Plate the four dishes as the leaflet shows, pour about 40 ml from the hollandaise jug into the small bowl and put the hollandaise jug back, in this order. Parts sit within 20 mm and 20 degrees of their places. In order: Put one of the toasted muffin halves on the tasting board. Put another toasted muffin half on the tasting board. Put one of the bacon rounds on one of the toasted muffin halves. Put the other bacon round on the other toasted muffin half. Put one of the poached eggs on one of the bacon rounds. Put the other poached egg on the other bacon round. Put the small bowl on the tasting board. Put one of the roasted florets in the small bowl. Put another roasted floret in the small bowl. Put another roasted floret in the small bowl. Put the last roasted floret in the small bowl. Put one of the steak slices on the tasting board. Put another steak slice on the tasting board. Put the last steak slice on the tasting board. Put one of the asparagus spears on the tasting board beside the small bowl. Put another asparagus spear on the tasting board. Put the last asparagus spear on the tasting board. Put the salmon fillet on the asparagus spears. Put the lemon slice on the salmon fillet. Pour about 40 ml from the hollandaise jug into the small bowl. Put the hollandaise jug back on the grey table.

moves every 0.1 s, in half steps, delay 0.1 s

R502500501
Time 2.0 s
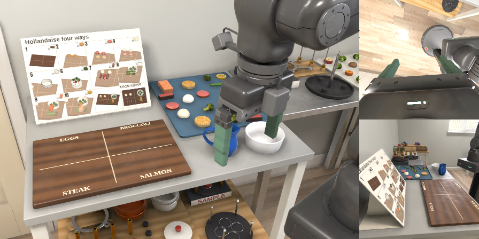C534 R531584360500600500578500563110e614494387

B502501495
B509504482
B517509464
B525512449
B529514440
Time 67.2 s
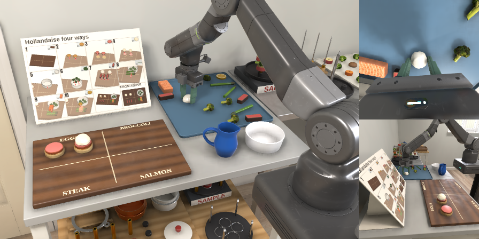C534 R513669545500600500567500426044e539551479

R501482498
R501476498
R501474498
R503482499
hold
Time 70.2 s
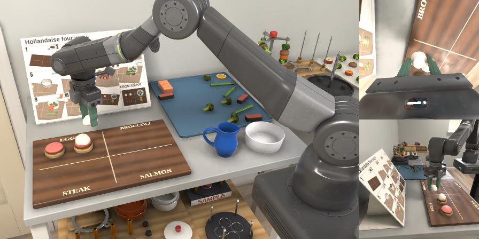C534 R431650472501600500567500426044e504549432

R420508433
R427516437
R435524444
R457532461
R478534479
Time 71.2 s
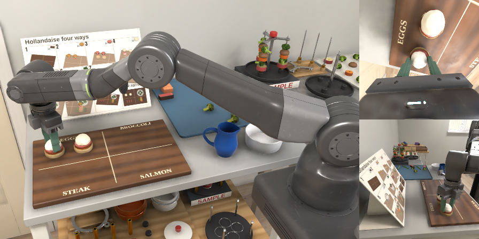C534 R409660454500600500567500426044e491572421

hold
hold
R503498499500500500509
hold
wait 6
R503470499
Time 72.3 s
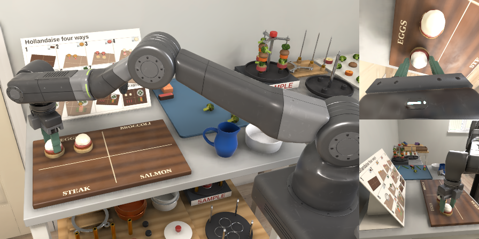C534 R409660454500600500567500426053e491573421

R507442498
R525430503
R549436507
R576448513500496500500
R596464516498490499495
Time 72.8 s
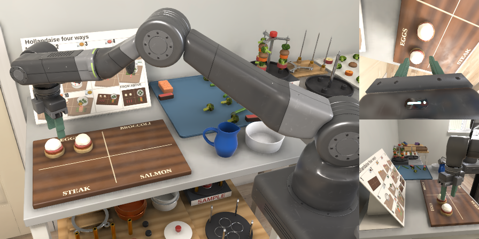C534 R415646455500600500568500427053e495560421

R608480518497484497500
R613490518498480495493
R613496518498482495500
R613496518499486497500
R614498520499486497500
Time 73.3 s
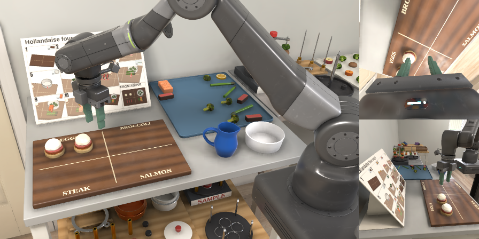C534 R445643460503600498578497437046e511535424

R612498520499486497496
R612498520497486497500
R612498520498486495500
R612498520499486496500
R613498518499486497496
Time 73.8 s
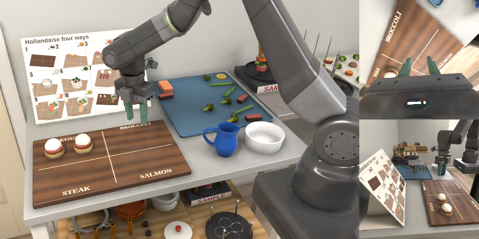C534 R475643466505600497586494449042e525522427

R613496518499488497500
R612498520499488496500
R612498520499486496500
R612498520499486497496
R612498520499486497500
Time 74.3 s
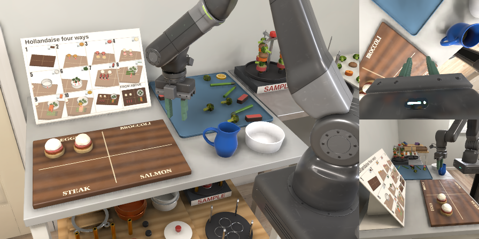C534 R505642471508600496591491460033e540513430

R612498520499486496500
R612498520499486496500
R612500520499486496494
R612504520499480496500
R608510518499476496500
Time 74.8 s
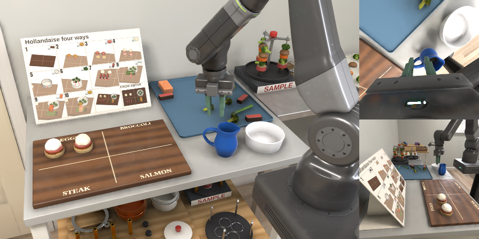C534 R536643477511599497596488473028e553507434

R604524519499484496500
R594538517
R564548511
R532548505
R512532502
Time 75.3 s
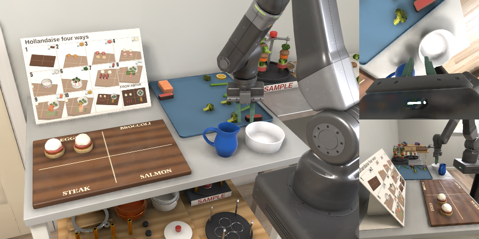C534 R559652481513599497598487483028e559509444

R504514499
R503502499
hold
hold
hold
R503524499
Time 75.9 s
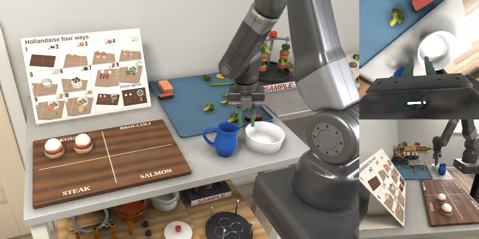C534 R560655481514599497597486483028e557512448

R504548499
R504550499
R504536499
R505518498
hold
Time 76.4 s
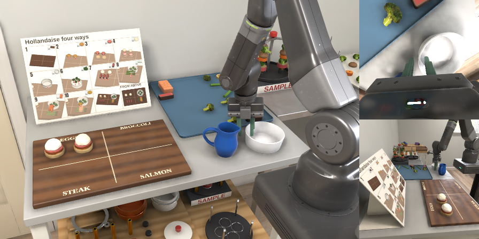C534 R561665482514599497597486483028e552518456

hold
hold
R501500498500500500493
hold
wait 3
R500498500500500500493
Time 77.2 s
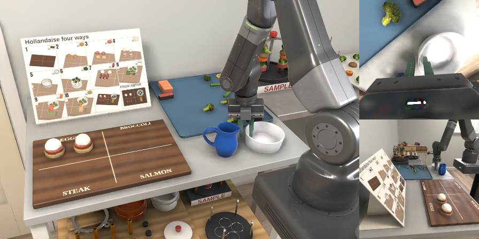C534 R561665481514599497597486482021e552519457

hold
R501498498500500500495
hold
R501500498500500500497
hold
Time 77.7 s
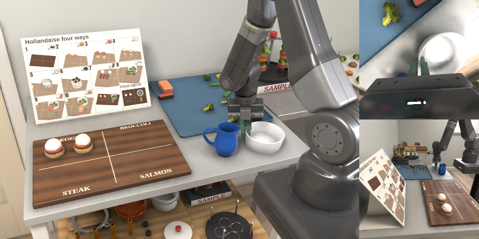C534 R561665481514599497597486483007e552519457

hold
hold
R503500499500500500497
R503500499500500500504
hold
hold
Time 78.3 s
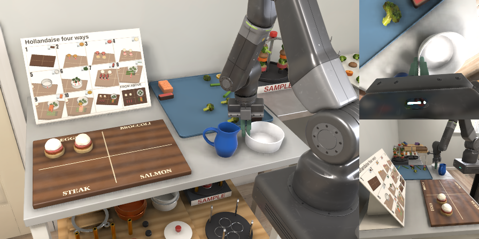C534 R561665481513599497597486482004e552519457

hold
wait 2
R503492499
R503484499
R501474498
R500468500
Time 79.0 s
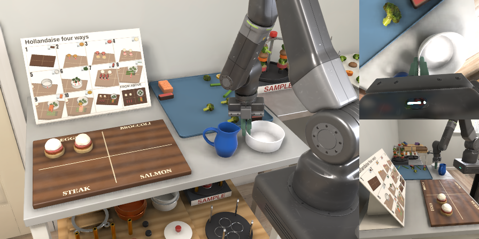C534 R561664481513599497597486482004e553518455

R500462500
R501464498
R501476498
hold
hold
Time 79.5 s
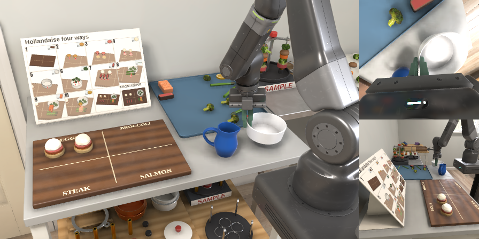C534 R561656481513599497597486482004e557512449

R503498499501500498500
hold
hold
R497474497
R490446498
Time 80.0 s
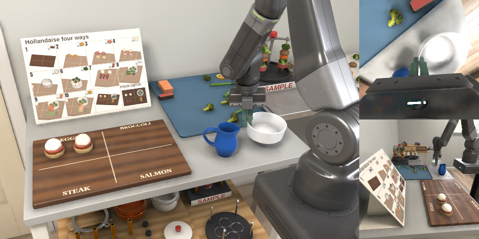C534 R561656482514599498597486482004e557512449

R471424498
R450420497
R424434498
R405454497
R393474497
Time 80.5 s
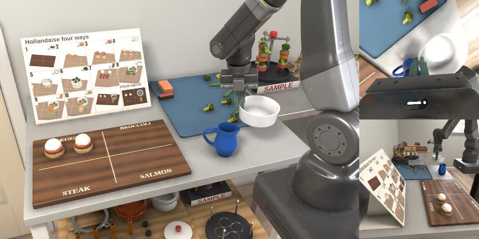C534 R550638481514599498597486482004e562504435

R391488496
R391496496
R391498496
R391500496
R391500496
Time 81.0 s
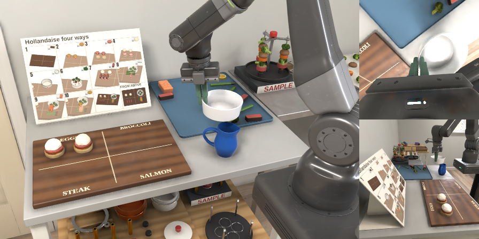C534 R519635480514599498597485482004e550508433

R393500497
R393498497
R391498496
R393502497
R394512498
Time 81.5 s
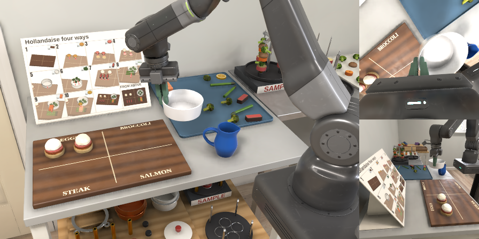C534 R489635480514599497597485482004e533518433

R399524497
R410546497
R425566496
R448576498
R473576499
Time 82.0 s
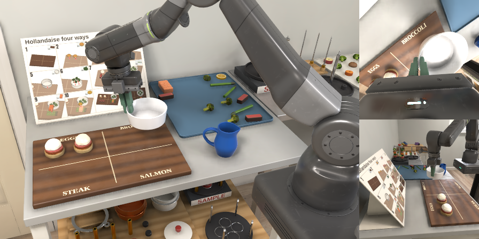C534 R462645479514599497597485482004e515535435

R492560499
R498540499
R502520501
R503512499
hold
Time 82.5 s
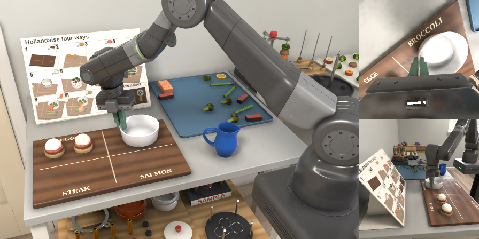C534 R458660479514599497597486482004e509545437

hold
R503500499500500500514
hold
hold
hold
hold
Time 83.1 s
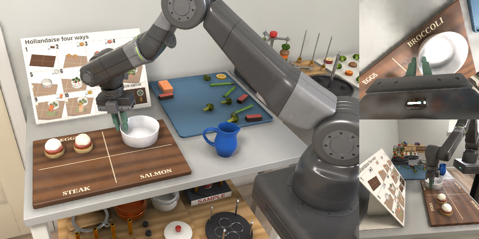C534 R458661479514599498597486482019e508545437

hold
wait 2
R503470499
R506444502
R522444521
R541460545500500500504
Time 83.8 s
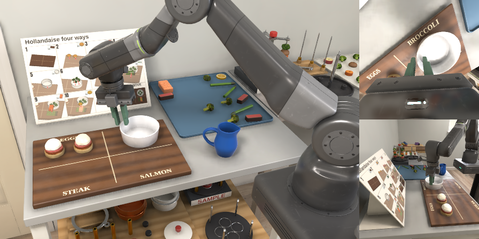C534 R458653480514599498597486483018e510542436

R554476567501494503500
R563486578502490505506
R568494582502490505500
R566496582503490503500
R566498582503490503500
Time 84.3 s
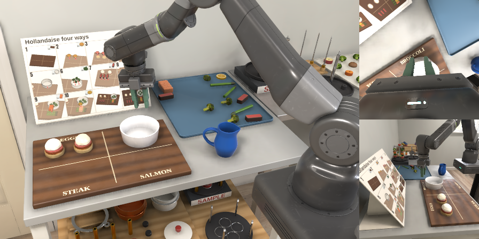C534 R474649499511599500599489489024e520536445

R566498582501490503504
R566498582501492503500
R565498583503492503500
R563498585502492505500
R563498585501492504504
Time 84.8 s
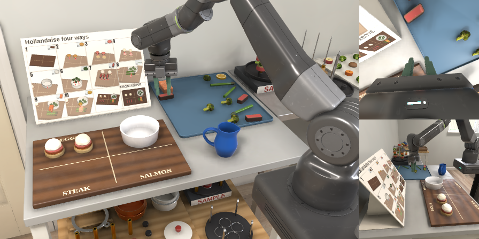C534 R491649522508600502600492497028e529536458

R563498585501492503500
R560498586503492503500
R558498585503492503500
R560498586502492505504
R560498586501492504500
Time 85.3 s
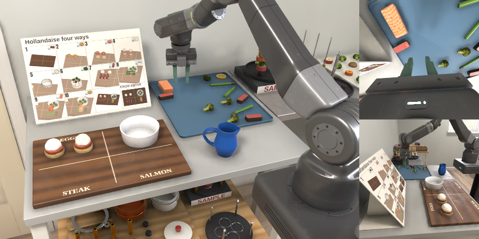C534 R508649546504600503600496505037e538541471

R559498588501490503500
R558498585501490503500
R558498585502492505506
R558502585502490505500
R556508584502488505500
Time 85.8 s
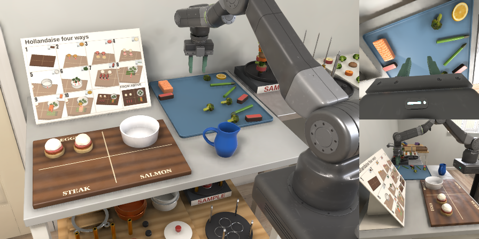C534 R524649570499600504599500514042e547552485

R553520581502490505500
R550532574
R535542549
R520542527
R507526509
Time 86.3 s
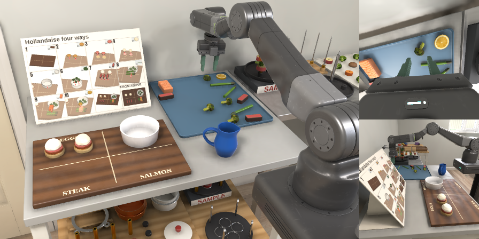C534 R536657589496600504598503519042e554573497

R503510503
hold
hold
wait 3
R499498496
hold
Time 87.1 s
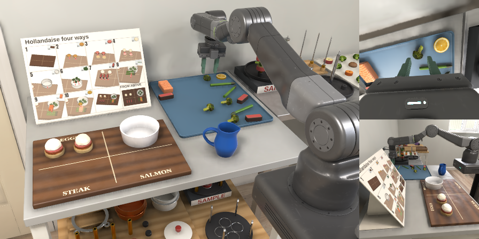C534 R536660590497600505598502519042e555577499

hold
hold
R498520499
R496542501500502500497
R496544501
R497528501
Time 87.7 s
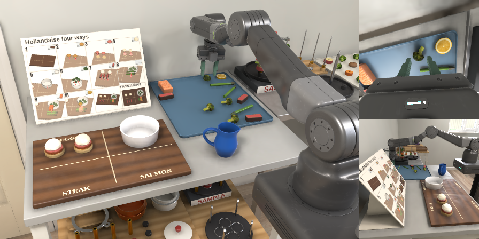C534 R536665590497600505598502519042e554581499

R500514500
R501504498500500500497
hold
hold
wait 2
R501498498500500500497
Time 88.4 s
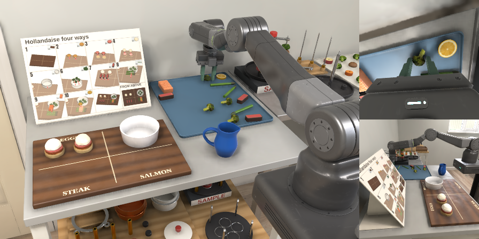C534 R535669590497600505598502518036e554584500

hold
hold
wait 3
R501490496500500500497
R501480496500500500496
R501470498500500500509
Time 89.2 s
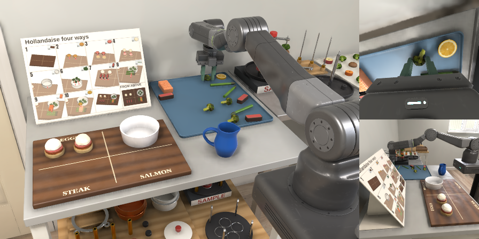C534 R535668590497600505598502518034e554584500

R501468498
R501476498
R501490498500500500497
R501498498500500500509
hold
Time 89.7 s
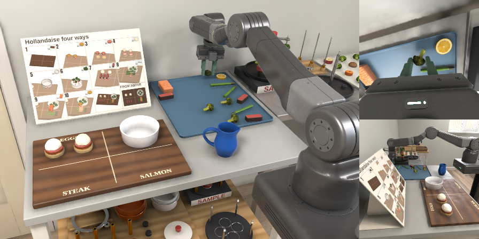C534 R535663591497600504598502518033e554581499

hold
R501498496502500501497
R501500498502500501509
R501498498500500500500
hold
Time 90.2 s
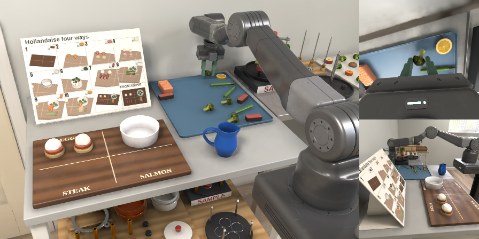C534 R535663590497600505598502518033e554580499

hold
hold
R498478493
R492456486
R479440465
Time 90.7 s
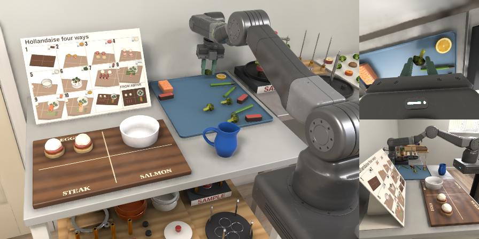C534 R535660590497600505598502518033e554579499

R466440441500502500500
R456452422498512499500
R453472413498522499500
R448486409498524499500
R445492405498522499500
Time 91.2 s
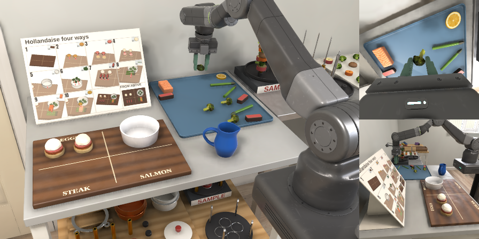C534 R524649572498600505600502507033e550556488

R446498404498520499500
R446498404498518499500
R446498404498518499500
R445498405498518499500
R445498405497518501500
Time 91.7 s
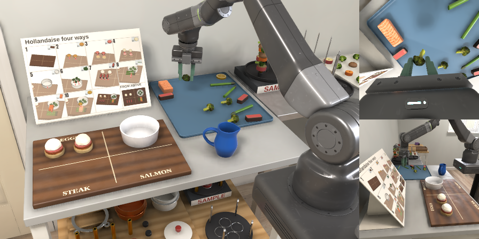C534 R509648546499600504599501489033e542541473

R445498405497518501500
R446498404498518499500
R446498404498518499500
R445498405497518501500
R447498406497518501500
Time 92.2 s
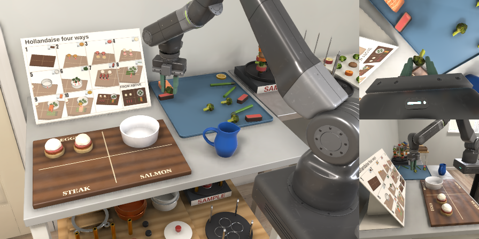C534 R493648520500600503596501472033e534533459

R448498404497520501500
R446498404497522501500
R448502409498524499500
R451506414498522499500
R456514422497514501500
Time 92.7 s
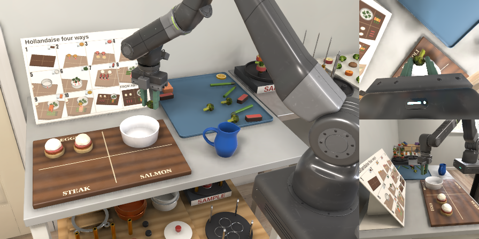C534 R478649494501600501588500453033e527529445

R465524434
R480540461
R494550487
R502542501
R504528501
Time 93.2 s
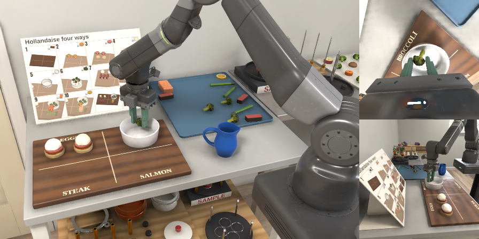C534 R471659483500600500586500449033e519533439

R503522499
R503520497
R503512499
hold
hold
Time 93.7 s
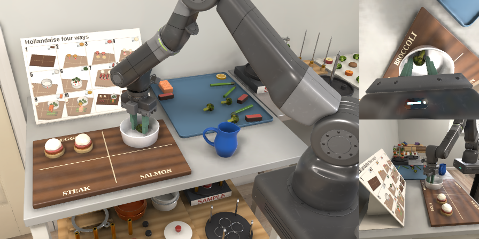C534 R471664483500600500586500449033e517536441

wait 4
R504498499
hold
hold
hold
R503498499500500500510
R503498499500500500504
hold
hold
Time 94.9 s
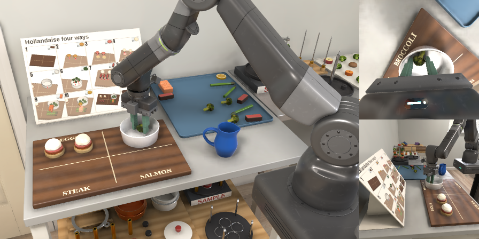C534 R472664483500600500586500449033e517536441

R503498499
hold
hold
hold
R503480499
R503462499
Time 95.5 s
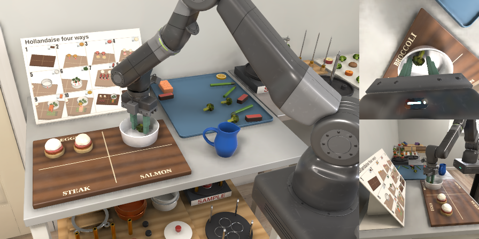C534 R472664483500600500586500449037e517536441

R503450499
R506448502
R525456518
R551470536
R571484549
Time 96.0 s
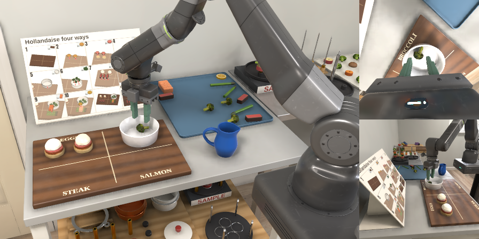C534 R474653485500600500586500449037e523529439

R579492557500500500503
R583496558
R583496558500502500500
R582496560
R584498561
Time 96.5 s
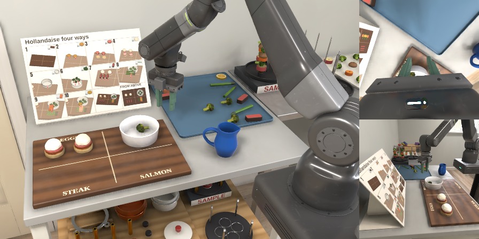C534 R495650500500600500586500449040e533525448

R584500561
R582500560503500499503
R583502558
R583506558500502500500
R579516557
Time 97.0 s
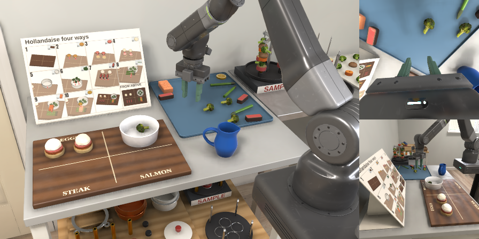C534 R517651517500600500586500448043e544525459

R573526552
R551534536
R529536519
R512524507
R506510502
